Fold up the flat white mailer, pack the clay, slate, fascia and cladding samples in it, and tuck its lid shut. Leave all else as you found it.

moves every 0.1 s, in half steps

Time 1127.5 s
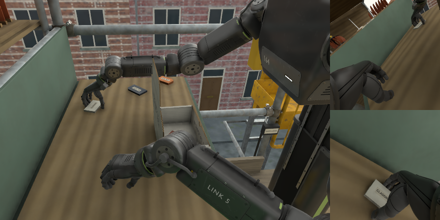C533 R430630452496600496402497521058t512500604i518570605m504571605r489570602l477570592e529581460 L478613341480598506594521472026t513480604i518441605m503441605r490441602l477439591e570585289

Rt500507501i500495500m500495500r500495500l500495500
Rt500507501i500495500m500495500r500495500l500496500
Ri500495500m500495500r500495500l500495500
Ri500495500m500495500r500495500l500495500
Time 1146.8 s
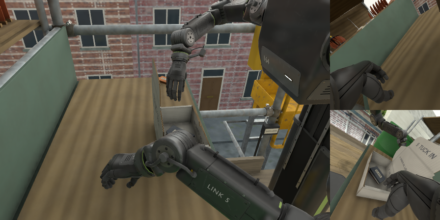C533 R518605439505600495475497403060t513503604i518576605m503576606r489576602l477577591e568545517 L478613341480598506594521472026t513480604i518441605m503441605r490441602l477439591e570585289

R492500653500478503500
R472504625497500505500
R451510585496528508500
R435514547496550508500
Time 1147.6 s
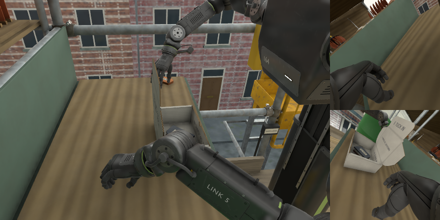C533 R501609463496600492445491417060t513503604i518576605m503576606r489576602l477577591e572533519 L478613341480598506594521472026t513480604i518441605m503441605r490441602l477439591e570585289

R420516494493576514500
R418516493492574512500
R420514492492572512500
R423512492493568514500
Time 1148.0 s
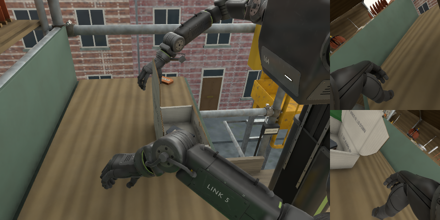C533 R488612462488599492417485447060t513503604i518576605m503576606r489576602l477577591e570544518 L478613341480598506594521472026t513480604i518441605m503441605r490441602l477439591e570585289

R438508495495556512500
R463504497
R483500499500518506500
hold
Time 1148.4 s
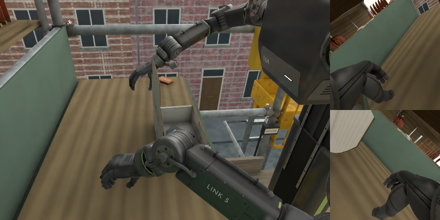C533 R480613462481598493407480468060t513503604i518576605m503576606r489576602l477577591e568555515 L478613341480598506594521472026t513480604i518441605m503441605r490441602l477439591e570585289

hold
hold
B499500500
B491502500
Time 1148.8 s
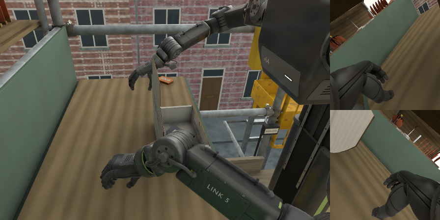C533 R479613462480598494407479470060t513503604i518576605m503576606r489576602l477577591e568556515 L478613341480598506594521472026t513480604i518441605m503441605r490441602l477439591e570585289

B478506500
B463509501
B451512501
B445513501
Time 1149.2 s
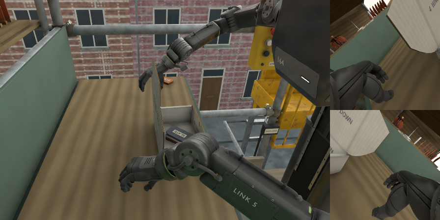C533 R493614460481598494407480469060t513503604i518576605m503576606r489576602l477577591e583555513 L493613339480598506594521472026t513480604i518441605m503441605r490441602l477439591e585585287

B446513501
B453511501
B465509501
B480505500
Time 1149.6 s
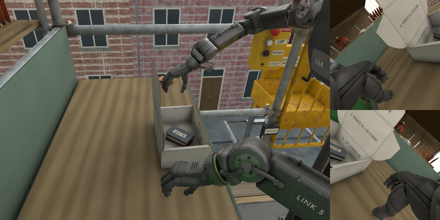C533 R515613456480598494407479469060t513503604i518576605m503576606r489576602l477577591e603556510 L515612336479598506594521472026t513480604i518441605m503441605r490441602l477439591e605585284

hold
hold
hold
hold
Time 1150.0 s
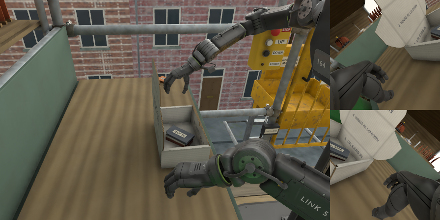C533 R515614456481598494407480469060t513503604i518576605m503576606r489576602l477577591e604556509 L514613336480598506594521472026t513480604i518441605m503441605r490441602l477439591e607585284

hold
hold
hold
hold
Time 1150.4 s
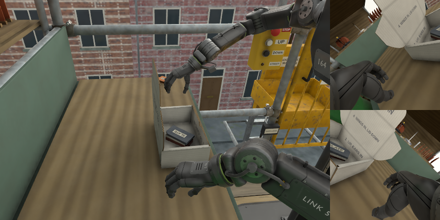C533 R516613456480598494407479469060t513503604i518576605m503576606r489576602l477577591e604556510 L515613336480598506594521472026t513480604i518441605m503441605r490441602l477439591e607585284

hold
Rt500497500i500505499m500501499
Rt500486498i500516495m500510497r500506499l500502499
Rt499475493i500525491m500523493r500516496l499509496
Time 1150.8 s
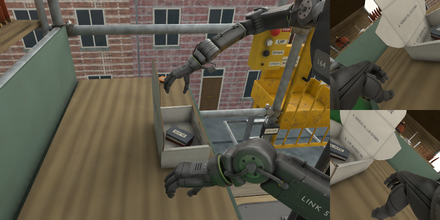C533 R516613456480598494407479469069t513499604i518582604m503579604r489577602l477577591e604556510 L515613336480598506594521472026t513480604i518441605m503441605r490441602l477439591e607585284

Rt499473488i500525488m500529488r500527490l498520487
Rt499480487i500519488m500521490r500527487l497525481
Ri500511493m500513492l498518485
Rt501496495m500506496r500509494
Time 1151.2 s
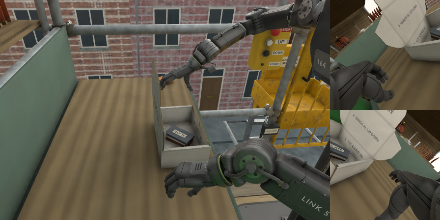C533 R516613456480598494407479469081t512471591i518609591m503607593r489607590l475600576e604556510 L515613336480598506594521472026t513480604i518441605m503441605r490441602l477439591e607585284

Rt501498498
R503498503500502500500t501501501i500497502m500498502r500499502l501497503
R496498532499514498500t500508507i500491507m500492507r500492507l502496505
R489498569498530494500t500510508i500492506m500493506r500493506l501497503
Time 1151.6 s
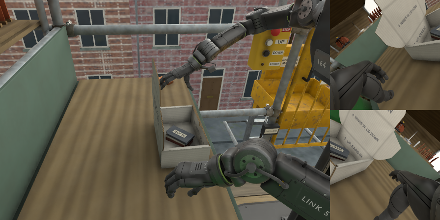C533 R516613457480598494407479470081t513470590i518609591m503609592r489609589l475601574e605555510 L515613336480598506594521472026t513480604i518441605m503441605r490441602l477439591e607585284

R480498610495546491500t500506505i500496503m500499500r500494504l501498502
R477500639495558488500t500496497i500497502m500498501l500498502
R473498655495564488500t500498498i500495503m500495503r500496503l500498502
R473498661495568488500t500501500i500496503m500496504
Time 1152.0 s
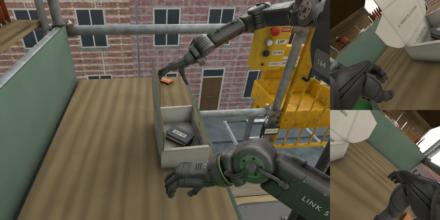C533 R512614478485599496401485500081t513474594i518601597m503602597r489602595l476597579e606551511 L515613336480598506594521472026t513480604i518441605m503441605r490441602l477439591e607585284

R471498662495570488500t500503502m500496503
R473498661495570488500
R475498645495562488500t500502502
R480498626497554490500t500505503i500497501m500498500
